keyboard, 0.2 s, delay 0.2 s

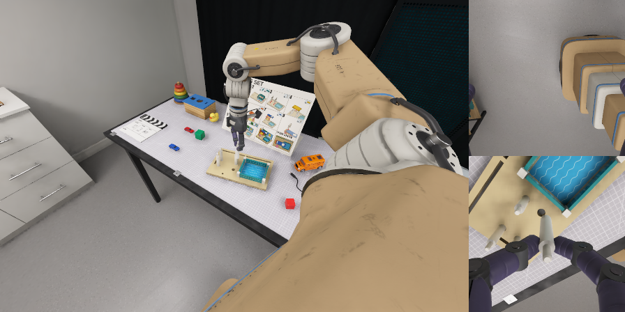R 14 464 519, 0 100 0, 33 0 -94, 7, tips 0 -13 145, 0 11 146. L -521 247 -108, 0 100 0, 64 0 77, 126, tips 0 75 146, 0 -74 147. Base. Head -50 45. Camera 1382, 0 71 71, 100 0 0

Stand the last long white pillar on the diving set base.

R> d1 w1 x7 L> d1 w1 B 2 0 0.2
